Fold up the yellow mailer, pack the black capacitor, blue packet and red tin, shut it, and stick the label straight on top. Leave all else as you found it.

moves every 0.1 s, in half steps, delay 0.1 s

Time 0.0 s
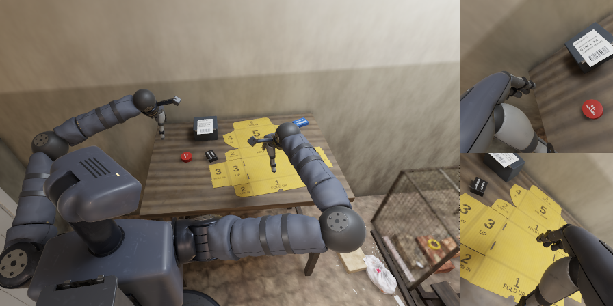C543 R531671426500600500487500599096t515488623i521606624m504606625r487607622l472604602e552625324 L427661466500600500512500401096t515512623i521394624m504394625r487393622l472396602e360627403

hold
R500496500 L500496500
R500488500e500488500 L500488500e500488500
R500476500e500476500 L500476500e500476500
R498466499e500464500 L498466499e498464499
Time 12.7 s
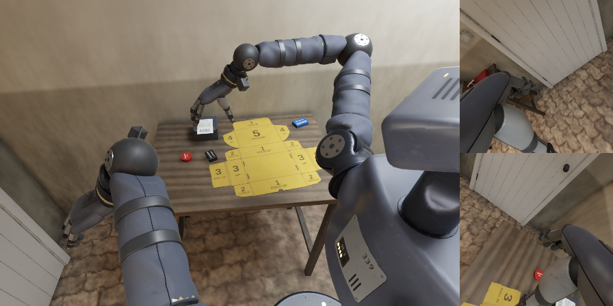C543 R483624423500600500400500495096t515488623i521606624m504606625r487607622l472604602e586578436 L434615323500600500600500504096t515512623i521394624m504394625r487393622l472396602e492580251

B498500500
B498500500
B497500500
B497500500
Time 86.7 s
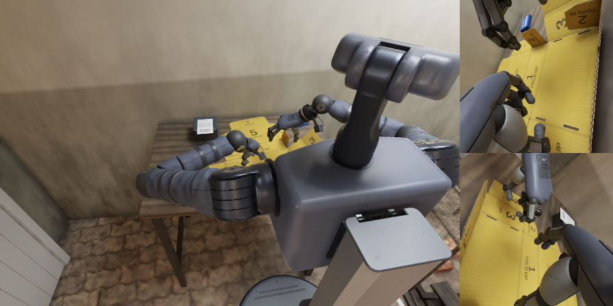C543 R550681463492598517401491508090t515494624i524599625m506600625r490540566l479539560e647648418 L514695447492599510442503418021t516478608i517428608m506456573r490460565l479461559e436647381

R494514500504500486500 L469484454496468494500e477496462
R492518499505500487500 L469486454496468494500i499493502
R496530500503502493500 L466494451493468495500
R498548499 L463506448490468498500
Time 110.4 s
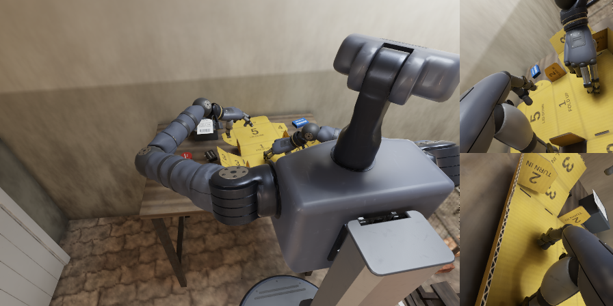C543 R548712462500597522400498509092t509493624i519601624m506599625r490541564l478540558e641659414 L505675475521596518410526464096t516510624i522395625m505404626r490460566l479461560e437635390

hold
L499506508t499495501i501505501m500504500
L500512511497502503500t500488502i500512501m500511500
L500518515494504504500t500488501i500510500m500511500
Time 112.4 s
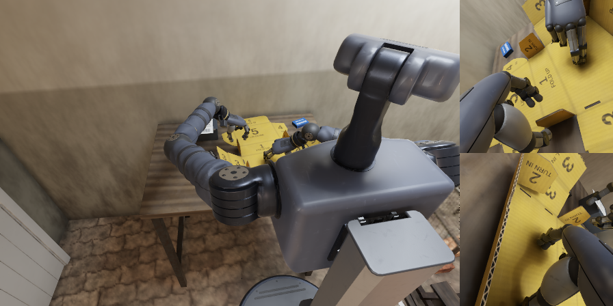C543 R548712462500597522400498509092t509493624i519601624m506599625r490541564l478540558e641659414 L504695483500600500405500470043t515482624i523424625m506425626r490460566l479461559e456637406

L499524508t501496500i500503500m500503499
L500522506t500501500i501500500m500501500e505502504
L500522506i500501500
L500522506t500501500
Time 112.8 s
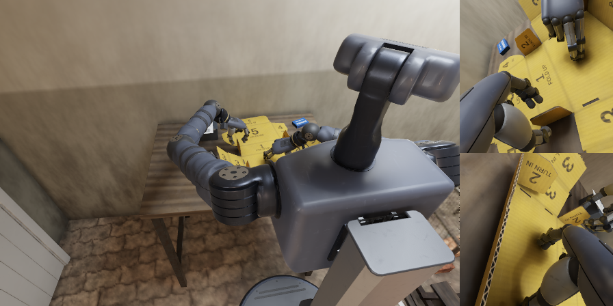C543 R548712463500597522400498509092t509493624i519601624m506599625r490541564l478540558e641659414 L504699483500600500405500470037t515479624i524426625m506427625r490460566l479461559e457638406

L500524506t500495499i500503499m500502499
L500520506t500500501i500501500m500501500
L500514506t500496500i500502500m500503500
Lt500501500i500499500m500500501
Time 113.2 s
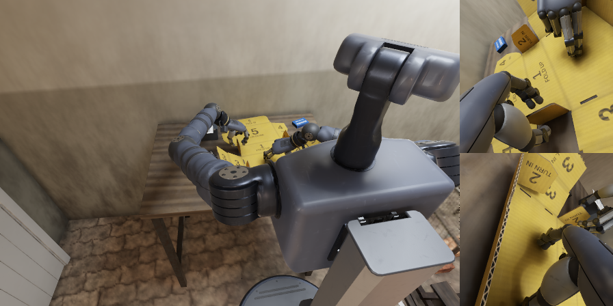C543 R548712462500597522400498509092t509493624i519601624m506599625r490541564l478540558e641659414 L504703483500600500405500470035t515478624i524428625m506428625r490460566l479461559e458639406

Lt500501500
Lt500496500i500504500m500504500
Li500504500m500506499
Lt500495500m500506499
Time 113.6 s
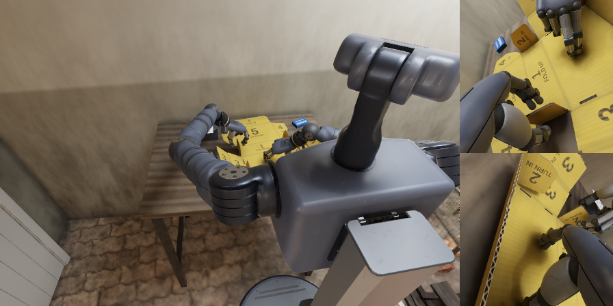C543 R548712462500597522400498509092t509493624i519601624m506599625r490541564l478540558e641659414 L504703483500600500405500470028t515475624i524431625m506432625r490460566l479461559e458639406

Lt500496500i500504500m500505500
Lt500496500m500504500
Lt500496500i500504500m500504500
Lt500496500i500504500m500505500
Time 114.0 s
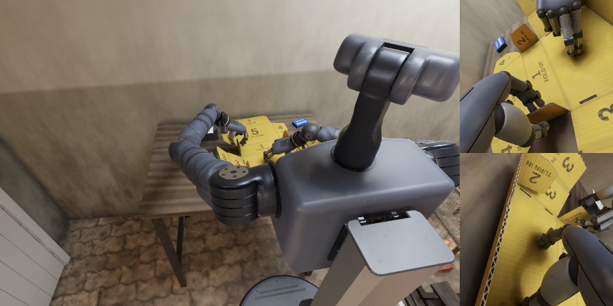C543 R548712462500597522400498509092t509493624i519601624m506599625r490541564l478540558e641659414 L504703483500600500405500470020t515470624i524435625m506437625r490460566l479461559e458639406

Lt500496500i500504500m500505500
Lt500496500i500504500m500505500
Lt500496500i500504500m500505500
Lt500496500i500504500m500505500
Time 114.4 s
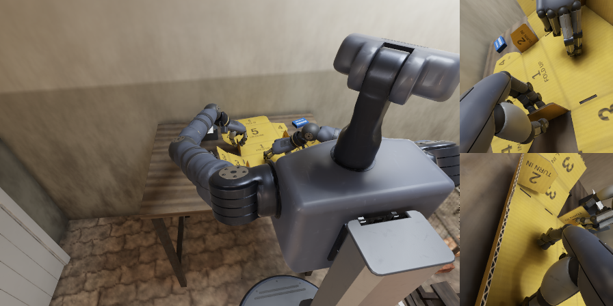C543 R548712462500597522400498509092t509493624i519601624m506599625r490541564l478540558e641659414 L504703483500600500405500470009t516466624i524439625m506443625r490460566l479461559e458639406

Lt499495500i500504500m500505500
Lt499495500i500504500m500504500
Lt499500500i500505500m500500499
Lt500501499i500505500
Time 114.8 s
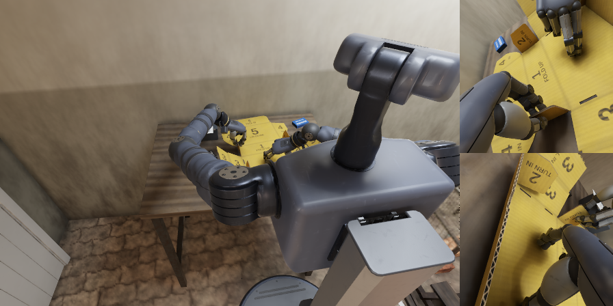C543 R548712462500597522400498509092t509493624i519601624m506599625r490541564l478540558e641659414 L504703483500600500405500470002t515463625i524445625m506446626r490460566l479461559e458639406

Lt500498499m500502499
Lt501485495i499504498m500507497r500499499l500500499
Lt503474490i498508495m499512494r500500497l500500497
Lt504467485i497512494m498516492
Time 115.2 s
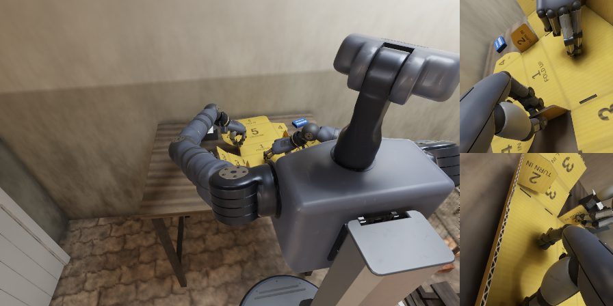C543 R548712462500597522400498509092t509493624i519601624m506599625r490541564l478540558e641659414 L504703483500600500405500470000t515461624i524448625m506447625r490460565l479461558e458639406

Li497512494m498516491r500500497
Lt504470486r500500497l501499498
Lm496517491l501499498
Lm496517490r500500497l501499498
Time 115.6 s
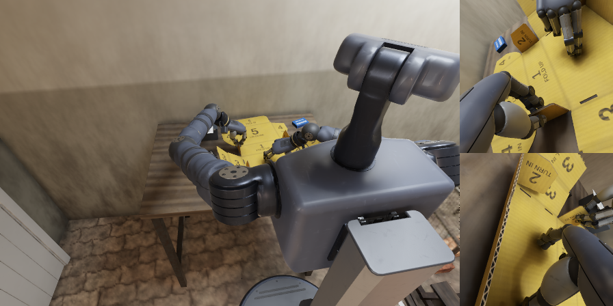C543 R548712462500597522400498509092t509493624i519601624m506599625r490541564l478540558e641659414 L504703483500600500405500470000t515459624i524448624m508447625r490460561l479460555e458639406

L498504504499500502500l500500498
L502500494507500503500r500499497l500500498
L505494483516500504500
L507490473519500506500l500499498
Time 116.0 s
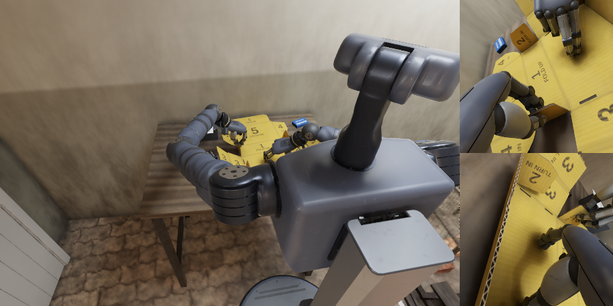C543 R548712463500598522400498509092t509493624i519601624m506599625r490541564l478540558e641659414 L504702482499600505404500470000t515459624i524448624m508447625r490460558l479460553e456639405

L509492469521500507500
L510496467521500507500r500499499
L512498466519500506500
L513504464517502505500e463488469
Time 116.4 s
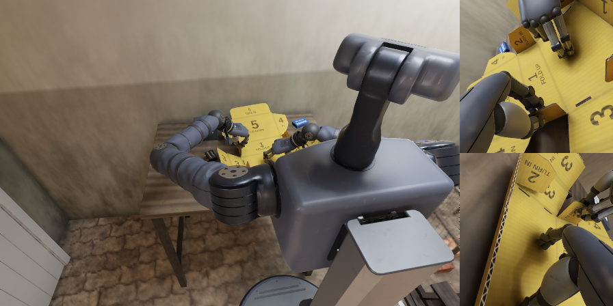C543 R548712462499598522400497508092t509493624i520601625m506599625r490541564l478540558e641659414 L505700476493597523405500470000t514460624i524448624m507447625r490459557l478459551e444638396

L513508464517502505500t506470486r499499499
L511514463517500505500
L513520464519500506500
L513526464517500507500
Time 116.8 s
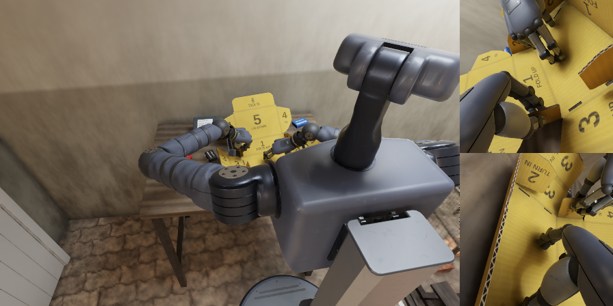C543 R548712462499598522400497508092t509493624i520601624m506599625r490541564l478540558e641659414 L507700470489592539404501470000t513460624i524449624m507448624r490458556l478459551e438637390

L510532465517500507500
L509536469515500506500t508469485i497510495r500499499
L508538475511500505500
L505532487506500502500
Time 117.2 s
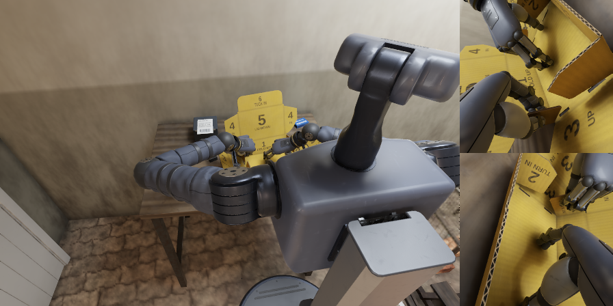C543 R548712462499597522400497508092t509493624i520601624m506599625r490541564l478540558e641659414 L509703463485585551404500470000t513460624i524449624m507448623r490457556l478459551e436642384

Lt509469485i497511495m498515493
hold
hold
Lt510469485m500514493
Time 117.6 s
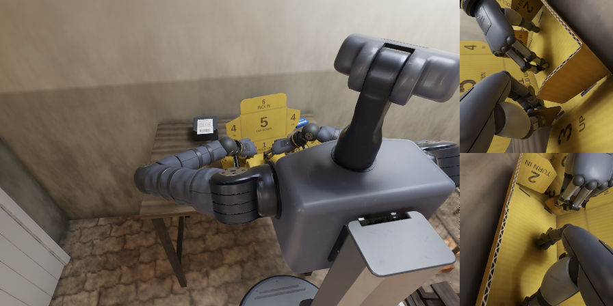C543 R548712462499597522400497509092t509494624i520601624m506599625r490541564l478540558e641659414 L510704462484584552404500471000t512460624i524448624m505448624r490457556l478459551e436644383

L497516503
L496516498
L495518496t511468484
L498520495
L500520496
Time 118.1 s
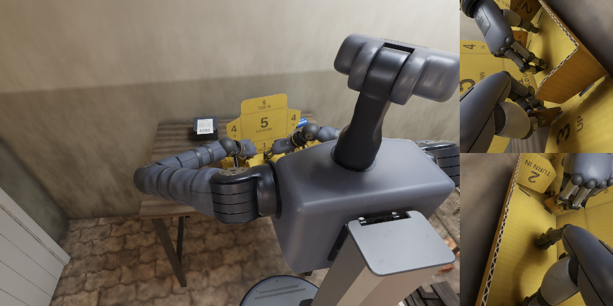C543 R548712462499598522400497508092t509494624i520601624m506599625r490541564l478540558e641659414 L510704462484584552404500471000t512460624i524449624m504448624r490457556l478459551e435644382

L499518497
hold
hold
R512516503t506505501m501497500
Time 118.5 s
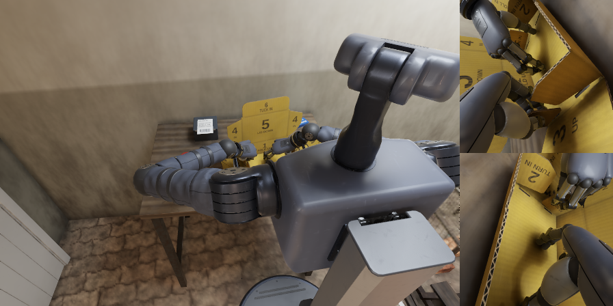C543 R548712462499598522400497508092t509494624i520601624m506599625r490541564l478540558e641659414 L510705461484584552404500471000t512460624i524449624m504448624r490457556l478459551e435644382

R513484505t506510502i503494502m500494501
R508442506496502498500t505514502i503489503m500491501r500500497l501500498 Lt512468484i496512494
R505404504499508502500t502498499i501497500m500501500r500500502l500500501
R507404499500520506500t501493499r500500502
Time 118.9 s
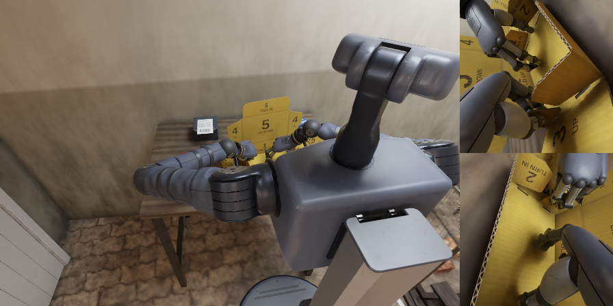C543 R550704463501598520400499510074t515505626i523595626m506593626r490541563l479540557e643655416 L510705461485584552404500471000t513460624i522448624m504448624r490457556l478459551e435644381

R510434498498522510500i500503499r500500502l500500502
R505474498r500500501
R502496501497504501500l501499501
hold
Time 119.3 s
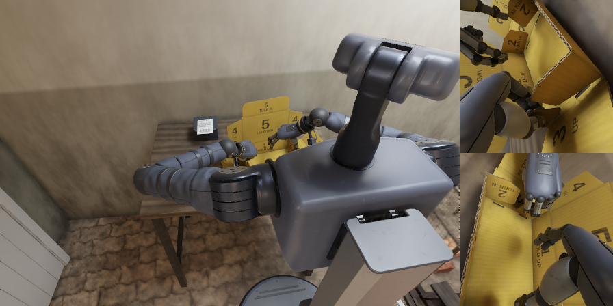C543 R552692462499598519402495521086t515496624i524597625m506597625r490541565l478540559e647653415 L510705461485584552404500471000t512460624i521448624m504448624r490457556l478459551e435644382

hold
L499502502500500500500
R499500502
hold
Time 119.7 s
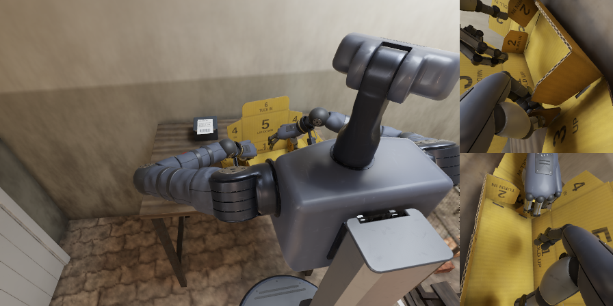C543 R552693462499598519402495521087t515496624i524597625m506598625r490540566l479539560e647653415 L510705461484584552404500471000t513460624i521448624m504448624r490457556l478459551e435644382

hold
hold
hold
R500498500502502501500 L497510497
R501494498501504503500 L496512494496500500500
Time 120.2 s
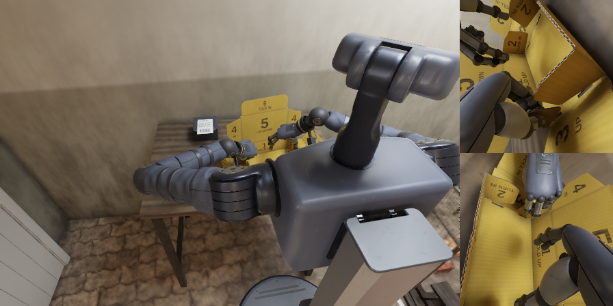C543 R552692462499598519402495521087t515496624i524597625m506598625r490540566l479539560e647653415 L510704461485584552404500471000t513460624i521448624m504448624r490457556l478459551e435644381

R501492498 L496516494
R503490499501506503500 L496516494496498500500
R510474498500516506500
R518462494497528512500
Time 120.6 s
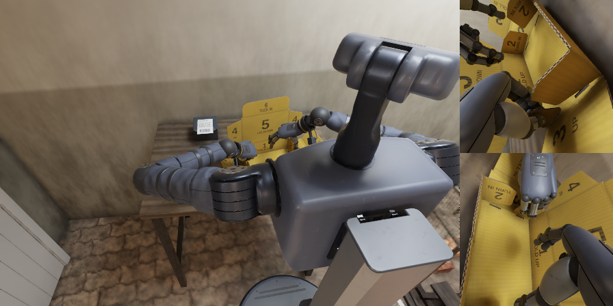C543 R552690462498598519404493526087t515496624i524597625m506598625r490540566l479539560e649653414 L510705460484585551404500471000t513460624i521448624m504448624r490457556l478459551e435644381

R526460494497534512500
R534470492498536510500 Lt512468484i499512495
R539480490497538507500
R543490490497538507500i500501500
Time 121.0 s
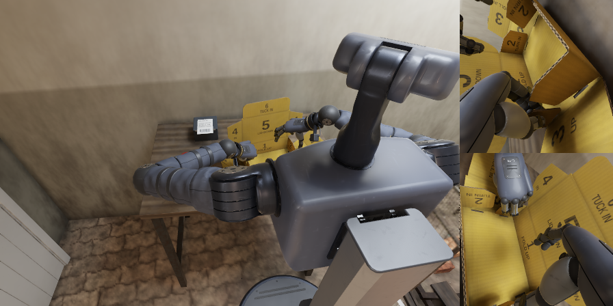C543 R558682460494598519414486549087t515496624i524597625m506598625r490540566l479539560e655653409 L510705460484585551404500471000t513460624i522448624m504448624r490457556l478459551e435644381

R547496492498538506500
R549500492496536505500m500501500
R550502491496536505500
R551502491497538503500t500499500
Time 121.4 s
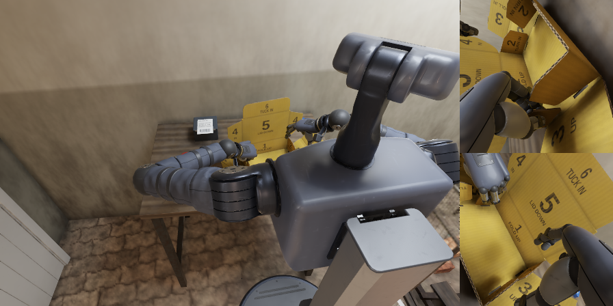C543 R567681458495598518429484568087t515496624i524598625m506598625r490540566l479539560e660654404 L510705460484585551404500471000t513460624i522448625m504448624r490457556l478459551e435644381

R551502491497538503500
R550502491497536503500
R551502491497536503500
R551502491497538503500i500501500m500501500
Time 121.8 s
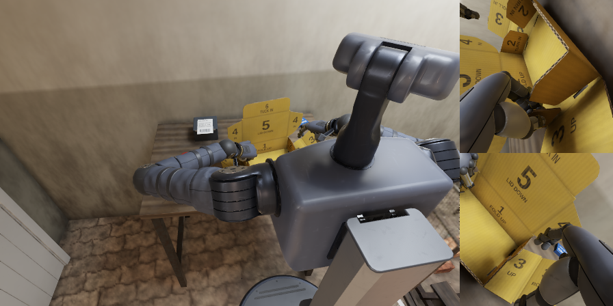C543 R580682456496599516453484587089t515495624i524598625m506598625r490540566l479539560e667654395 L510705460484585551404500471000t513460624i522448625m504448624r490457556l478459551e435644381

R553502492497538503500
R555504493498536504500
R566518498507532505500e540478456
R575536503515524506500e550470439
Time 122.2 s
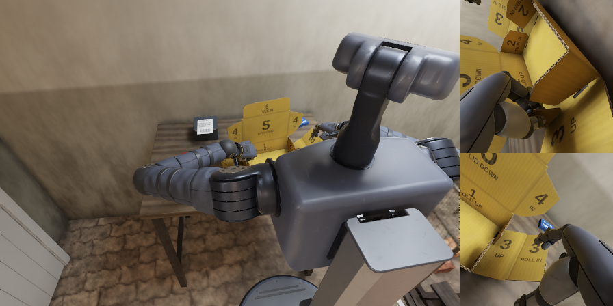C543 R590682454497599516476484596090t515495624i524599625m506599625r490540566l479539560e670654391 L510705460485585551404500471000t513460624i522448625m504448624r490457556l478459551e435644381

R562554507526514506500e542480431
R537560505533506505500
R495546496533500503500
R457522488530498502500
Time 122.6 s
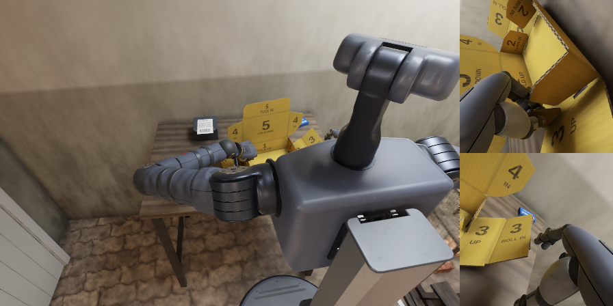C543 R603691455495595532489468594090t515495624i524599625m506599625r490540566l479539560e678650377 L510705460484585551404500471000t513460624i522448625m504448624r490457556l478459551e435644381

R434494487523500501500
R424476485517500501500
R420470484509500499500i501498500
R420472484i501498501
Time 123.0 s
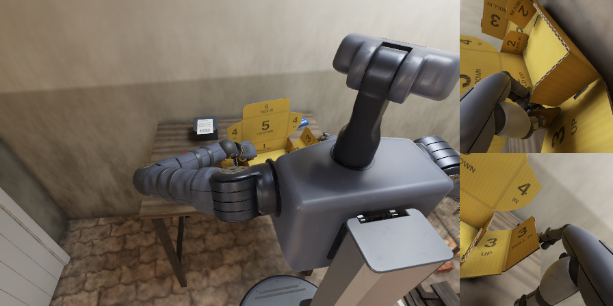C543 R589690453493587549489450586090t515495624i523601625m506599625r490540566l479539560e667666375 L510705460484585551404500471000t513460624i522448625m504448624r490457556l478459551e435644381

R418480483i501498501e427554528
R418488483e426548525
R428502485i501498500e433542515
R440518488e444536505
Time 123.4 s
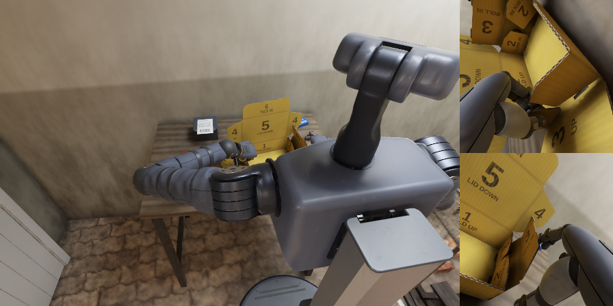C543 R572687449494587550489450586089t515495624i524599626m506599625r490540566l479539560e652677379 L510705460484585551404500471000t513460624i522448625m504448624r490457556l478459551e435644381

R452530491
R464532493t500503500i500497500m500497500
R479524498t500507501i499496501m500496500r500500499l500500499 L496510500
R491514505t500517501i499491501m500492500r500500497l500500498
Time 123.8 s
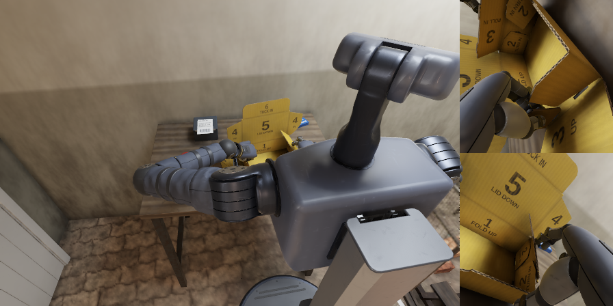C543 R563692447494586550490450586087t515496625i524599625m506598625r490540566l479539560e644682378 L510706460484585551404500471000t513460624i522448625m504448624r490457556l478459551e435644381

R499508508t501530500i499483502m500485500l501500497
R501506509t501532497i499481501m500484499r500500497
R501506509t502530494i499479500m500484498r500500497l501501497
R499504508t501515496i500487499m500493498l500500498
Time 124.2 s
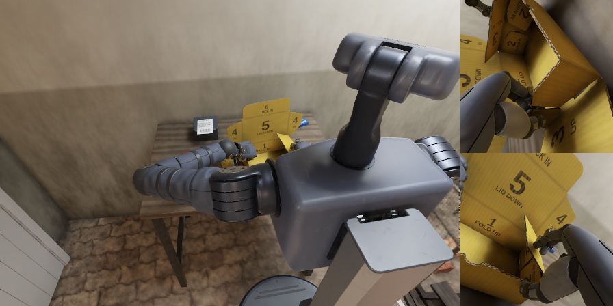C543 R563693448494586550489450586042t516526624i523586627m506581625r490540563l479539557e644682379 L510706460484585551404500471000t513460624i522448625m504448624r490457556l478459551e435644381

R499506508t500499500i500494499m500499500r500500499l500500499
R499506508t499486502i501498499m500503501r500500502l500500502
R501506509t498475503i501505500m500508502l500500504
R502508510t498482502i501500500m500501501l500500503
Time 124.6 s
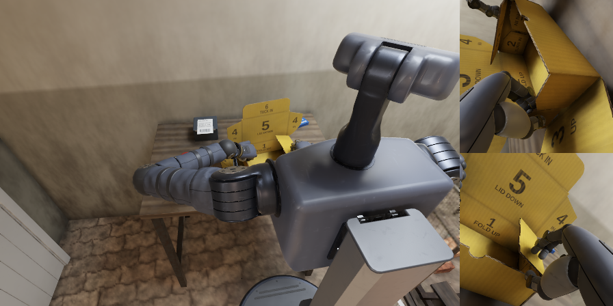C543 R563693449494586550489450586031t516532622i523579626m506578624r490540562l479539556e644682379 L510706460484585551404500471000t513460624i522448625m504448624r490457556l478459551e435644381

R504506510500500500500t499484501i501503500m500502501r500500502
R503506508t500496500i501498500m500498500r500500502l500500501
R503506508r500500502
R503506508t500505500i500500499m500497500
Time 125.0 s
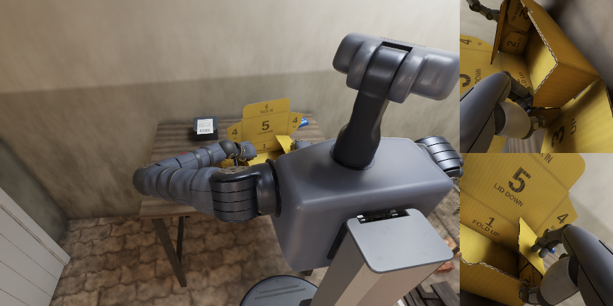C543 R563694450494586550489449586057t515510625i524582626m506581625r490540564l479539559e645681379 L510706460484585551404500471000t513460624i522448625m504448624r490457556l478459551e435644381

R505508509t501508499i499497499m500497499
R505508509i499496500r500500499l500500499
R508514508r500500498l500500498
R510522507
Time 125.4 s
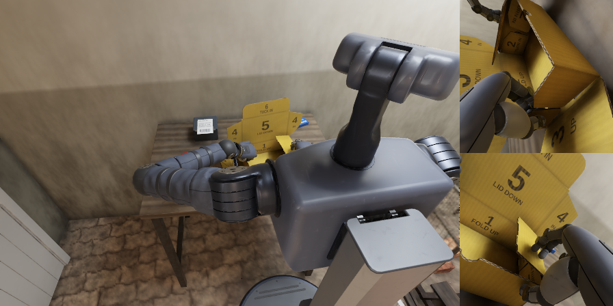C543 R564695451493586550489449586049t516516624i524581625m506578624r490540565l478539559e646681379 L510706460484585551404500471000t513460624i522448625m504448624r490457556l478459551e435644381

R510526507
R510528508r500501499l501501499
R507532509t499505500i500497500m500495501
R504532510m500494501r500501499l500501499
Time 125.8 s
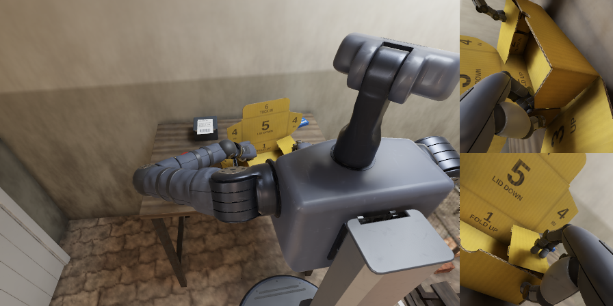C543 R566698452493586551489448585047t516517624i523578625m506580623r490540563l479539557e647681378 L510706460484584551404500471000t513460624i522448625m504448624r490457556l478459551e435644381

Rr500500499l500500499
R505528509l500500499
Rt500505500i500498500m500492501r499500498l500500499
Rl500500498
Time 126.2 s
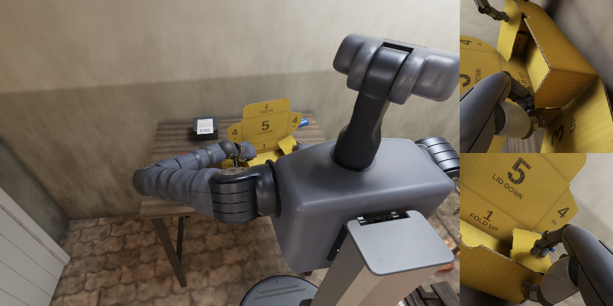C543 R566698452493585553489447584044t515518624i523575625m507580623r490541561l478540556e647681377 L509706460484584551404500471000t513460624i522448625m504448624r490457556l478459551e435644381

Rt500504500i500499500r500501498 L500504506500500500500
Rr500501498l500501498
Rr500501498
Rl500501499
L500504506500500500500
hold
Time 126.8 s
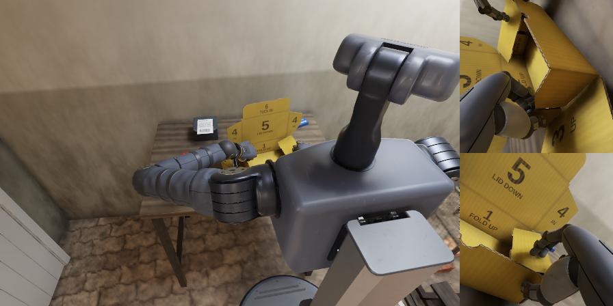C543 R566698452493585553489447584044t515518624i523574625m507580623r490542559l478541553e647681377 L510705460484584552404500471000t513460624i522448625m504448624r490457556l478459551e435644381

Lt510468484i498513494m501513494
hold
Lt509469484i498512494
Rt500502500i500501500m499493502 Lt504485494i499506497m500506497
Rt500501500i500502500m499494502r500500501l501499501 Lt500501500i501500500m499500500
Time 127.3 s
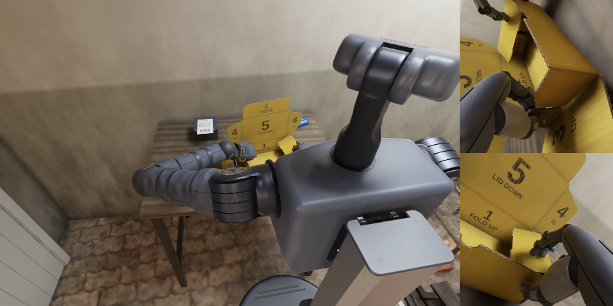C543 R566698452493585553489447584044t515518624i523574625m507580623r490542559l478541553e647681377 L509705460484583553404500472000t514460624i522448625m505448624r490457556l478459551e435645381

Rt499500500r500499502 Lt500502500i500498500m499499500
Rm499495501l501499502 Lt500502500i500497500m499497500
Rt500499500i500501500r500499502l500499502 Lt501503500i500496500m499496500
Rr500500502 Lt501508500i500491501m500490500r500502502l500501502
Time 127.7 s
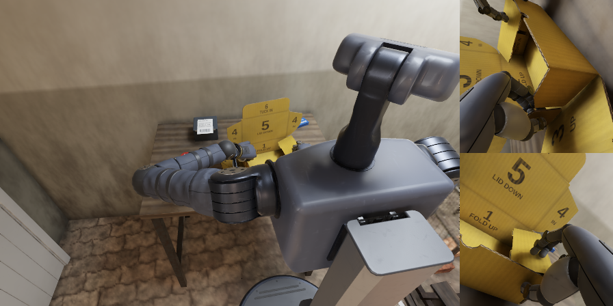C543 R566698452493585553489447584046t515517624i523576625m507580624r490541560l479540555e647681377 L509706460484584552404500471002t513463625i522446624m504446625r490457556l478459551e435645381

Rr500500502l500500502 L502502505t501513500i501487501m501487501r500501504l500501503
Rt500503500m500494502 Lt501510500i501489501m502489501r500503505l501503504
Rt500505500i500498500m500493502r500500499l501500499 Li501493500r500501506l501501505
Rt500506500r500500497l501501498
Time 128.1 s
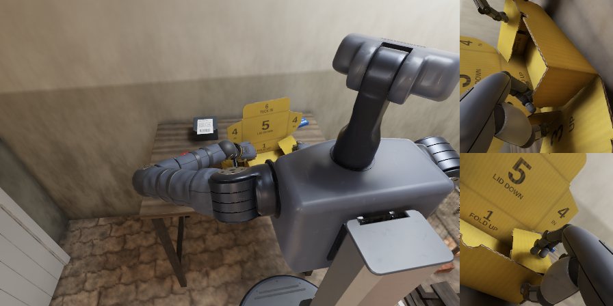C543 R566698452493585553489447584047t515516624i524577625m507580623r490541563l478540557e647681377 L509705460484584552404500471027t514475625i523433626m505432625r490460560l479461555e435645381

Lr500499503l500500503
Rt500504500m499494502r500501498l500501498 Lr500500502
Rt500502500i500501500l500500499 L502500501496500498500m500499500r500500502l500500502
Rt500501500r500500501 L502496494494498500500
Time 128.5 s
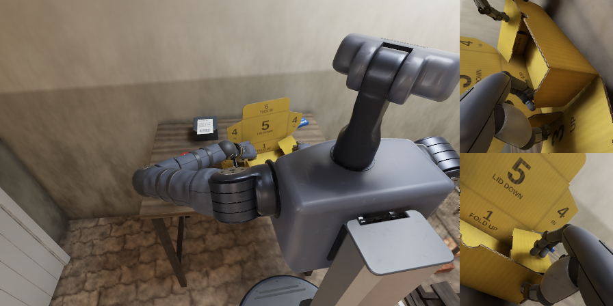C543 R566698452493585553489447584045t515517625i523575625m507580623r490541560l479541555e647681377 L509705460484584552404500471030t515476625i523431625m506431626r490459564l478461558e435645381

Ri500502500m500495502l500499501 L502488490r500500501
Rt500500499r500499502l500499502 L505478489
Rr500499502 L505470487
Rr500500502l501500502 L506468485
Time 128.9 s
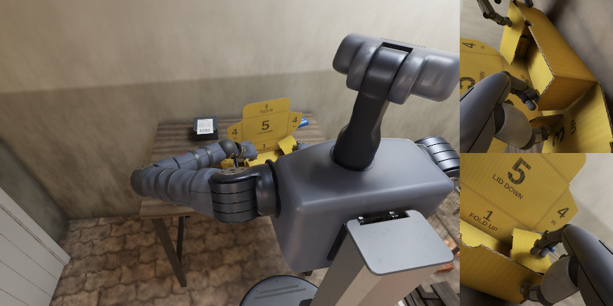C543 R566698452493585553489447584047t515516625i524577625m507580623r490541561l478540555e647681377 L510702457484585550404500471030t515476625i523431625m506430626r490460566l478461560e434643380

Rt500503500i500499500m499494502 L506468485
Rt501507500i500498500m499493502r500501499l501500499 L508470486
Rr500500497l500500498 L507476490
Rm500493501 L506480492
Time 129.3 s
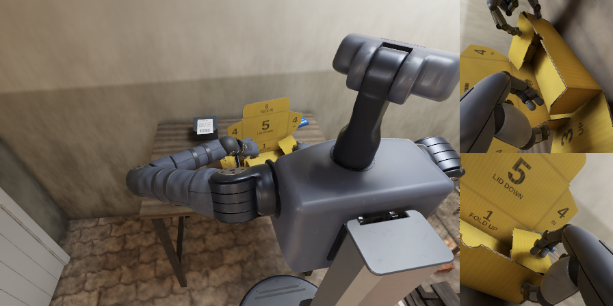C543 R566698452493584553489446584046t515517624i523575625m507580623r490541562l479540556e647681377 L512694452484585550404500470030t515476625i523431625m506430626r490460566l478461560e431641378

Rt500504499r499501497l500501498 L503488497
Rt500502500r499501499 L501496503
Rt500501500i500501500m499494502
R503526508t500501500r500500502l500500501
